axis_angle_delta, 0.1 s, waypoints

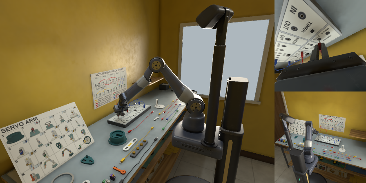R 640 81 73, 52 -31 -79, 52 85 0, 11. Base. Camera -106 1036 606, 49 -83 -27, -87 -50 -3

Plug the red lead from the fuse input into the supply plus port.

position: 0.4 -0.2 -0.4; rotation: -0.28 0.43 -0.86 0.5; gripper: 0.0
base: 0.0 0.0 0.0
